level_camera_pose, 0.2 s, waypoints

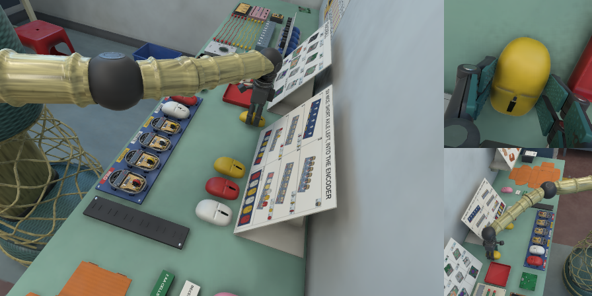R 207 608 710, 2 100 0, 28 0 96, 61. Camera 632, 10 75 65, 99 -13 0
R552652428502600500528500596061

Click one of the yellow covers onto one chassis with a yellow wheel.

R552650428502600500528500596060
